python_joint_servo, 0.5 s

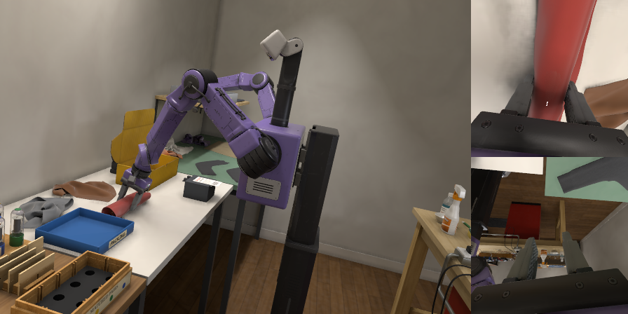R joints 154 34 -7 75 80 148 -91, 382 -513 298, -65 -4 -75, 22 -96 -14, 40. L joints 134 -9 15 104 -31 -18 -38, 532 118 29, 30 -1 -96, 95 -2 30, 48. Torso joints 709. Base. Camera -79 1309 554, 19 -96 -22, -96 -23 17
right.servo_j([2.680, 0.587, -0.115, 1.303, 1.398, 2.577, -1.590])
right.gripper.move(0.040)
left.servo_j([2.346, -0.149, 0.259, 1.822, -0.542, -0.314, -0.660])
left.gripper.move(0.048)
torso.move(0.709)
base.move(0.000, 0.000, 0.000)

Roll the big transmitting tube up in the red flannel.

left.servo_j([2.361, -0.034, 0.354, 1.860, -0.438, -0.555, -0.675])
left.gripper.move(0.044)
